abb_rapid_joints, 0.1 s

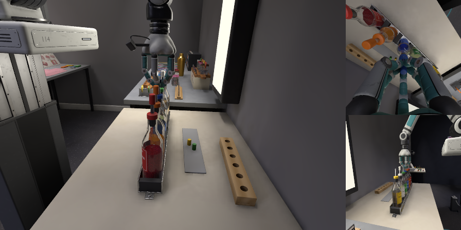R joints -8 22 127 0 31 -80, 467 55 261, 0 0 -100, 3 100 0, 9, tips 0 -12 145, 13 -5 145, 8 10 145, -7 10 146, -12 -4 145. Torso joints 862. Base. Camera 625 -525 401, -17 91 -39, 98 20 4
MoveAbsJ [-7.7,22.4,126.9,-0.4,30.5,-80.1], vmax, fine, tool0;
g_MoveTo 8.9;
Set_thumb [0.0,-12.4,145.4];
Set_index [12.7,-4.6,145.2];
Set_middle [7.9,10.1,145.1];
Set_ring [-7.0,9.8,145.6];
Set_little [-11.8,-4.1,145.1];
Set_torso [861.6];
Set_base [0.0,0.0,0.0];

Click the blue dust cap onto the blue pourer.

MoveAbsJ [-7.7,23.2,126.9,-0.5,30.0,-80.1], vmax, fine, tool0;
g_MoveTo 0.0;
Set_thumb [0.0,-3.4,140.6];
Set_index [-0.3,0.5,137.3];
Set_middle [-0.2,-0.6,137.3];
Set_ring [1.8,-2.0,136.8];
Set_little [1.2,-0.1,137.3];
Set_torso [860.7];
